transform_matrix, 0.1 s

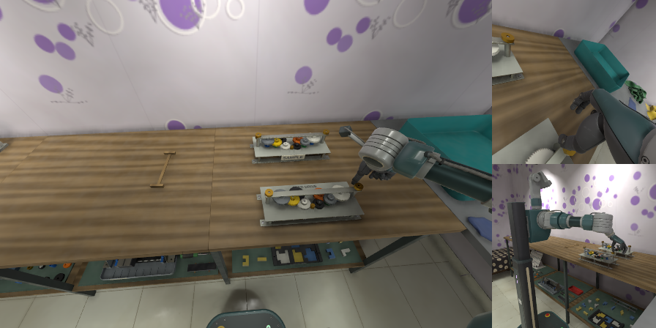R 468 -419 112, 0 0 -100, 46 -89 0, 53, tips 21 12 125, 24 81 125, 6 80 125, -10 41 66, -21 39 59. Base. Camera 132 -11 589, 67 -5 -74, -7 -100 0
matrix: 0.886 0.463 0.001 0.468 0.463 -0.886 0.004 -0.419 0.003 -0.003 -1.000 0.112; gripper: 0.053; thumb: 0.021 0.012 0.125; index: 0.024 0.081 0.125; middle: 0.006 0.080 0.125; ring: -0.010 0.041 0.066; little: -0.021 0.039 0.059
base: 0.000 0.000 0.000

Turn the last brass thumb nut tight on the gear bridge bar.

matrix: 0.886 0.463 0.001 0.461 0.463 -0.886 0.003 -0.429 0.002 -0.002 -1.000 0.111; gripper: 0.050; thumb: 0.017 0.015 0.124; ring: -0.010 0.041 0.065
